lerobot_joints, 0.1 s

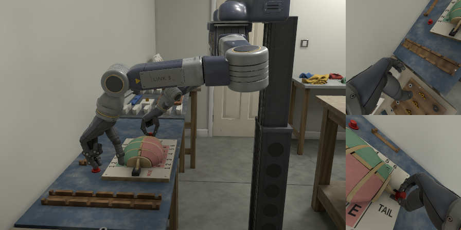R joints 86 51 -127 103 8 -46 57, 412 -239 34, 0 0 -100, 100 0 0, 13, tips 14 30 124, 24 57 124, 6 59 124, -10 43 56, -22 41 51. L joints 89 82 -96 87 91 -64 -23, 414 458 201, -25 8 -97, -91 33 26, 66, tips 15 -6 124, 24 -87 126, 6 -88 125, -10 -40 66, -21 -39 60. Torso joints 739. Base. Camera 172 1220 553, 8 -96 -27, -100 -9 -1
{"right_j1.pos": 85.8, "right_j2.pos": 50.5, "right_j3.pos": -127.1, "right_j4.pos": 103.1, "right_j5.pos": 8.5, "right_j6.pos": -46.1, "right_j7.pos": 56.6, "right_grip.pos": 14, "right_thumb_x.pos": 13.9, "right_thumb_y.pos": 29.6, "right_thumb_z.pos": 123.8, "right_index_x.pos": 24.1, "right_index_y.pos": 56.8, "right_index_z.pos": 124.1, "right_middle_x.pos": 5.8, "right_middle_y.pos": 58.8, "right_middle_z.pos": 124.1, "right_ring_x.pos": -10.0, "right_ring_y.pos": 43.1, "right_ring_z.pos": 55.8, "right_little_x.pos": -21.8, "right_little_y.pos": 41.4, "right_little_z.pos": 50.7, "left_j1.pos": 88.7, "left_j2.pos": 82.0, "left_j3.pos": -95.8, "left_j4.pos": 87.1, "left_j5.pos": 91.1, "left_j6.pos": -63.5, "left_j7.pos": -23.4, "left_grip.pos": 69, "left_thumb_x.pos": 15.1, "left_thumb_y.pos": -6.1, "left_thumb_z.pos": 124.4, "left_index_x.pos": 23.6, "left_index_y.pos": -87.1, "left_index_z.pos": 125.7, "left_middle_x.pos": 6.2, "left_middle_y.pos": -87.7, "left_middle_z.pos": 125.0, "left_ring_x.pos": -9.9, "left_ring_y.pos": -39.9, "left_ring_z.pos": 65.8, "left_little_x.pos": -21.4, "left_little_y.pos": -39.3, "left_little_z.pos": 59.9, "t1.pos": 738.5, "forward.pos": 0.0, "left.pos": 0.0, "turn_left.pos": 0.0}

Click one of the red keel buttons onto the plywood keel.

{"right_j1.pos": 85.6, "right_j2.pos": 50.6, "right_j3.pos": -126.9, "right_j4.pos": 103.2, "right_j5.pos": 8.7, "right_j6.pos": -46.4, "right_j7.pos": 56.5, "right_grip.pos": 0, "right_thumb_x.pos": 18.0, "right_thumb_y.pos": 56.1, "right_thumb_z.pos": 114.0, "right_index_x.pos": 21.5, "right_index_y.pos": 46.6, "right_index_z.pos": 119.9, "right_middle_x.pos": 5.2, "right_middle_y.pos": 47.1, "right_middle_z.pos": 118.8, "right_ring_x.pos": -10.3, "right_ring_y.pos": 42.5, "right_ring_z.pos": 56.1, "right_little_x.pos": -21.4, "right_little_y.pos": 41.4, "right_little_z.pos": 50.7, "left_j1.pos": 88.7, "left_j2.pos": 82.0, "left_j3.pos": -95.9, "left_j4.pos": 87.1, "left_j5.pos": 91.1, "left_j6.pos": -63.5, "left_j7.pos": -23.5, "left_grip.pos": 69, "left_thumb_x.pos": 15.3, "left_thumb_y.pos": -6.0, "left_thumb_z.pos": 124.4, "left_index_x.pos": 23.6, "left_index_y.pos": -87.1, "left_index_z.pos": 125.6, "left_middle_x.pos": 6.2, "left_middle_y.pos": -87.2, "left_middle_z.pos": 125.0, "left_ring_x.pos": -9.9, "left_ring_y.pos": -40.0, "left_ring_z.pos": 65.9, "left_little_x.pos": -21.3, "left_little_y.pos": -39.3, "left_little_z.pos": 59.4, "t1.pos": 738.7, "forward.pos": 0.0, "left.pos": 0.2, "turn_left.pos": 0.0}
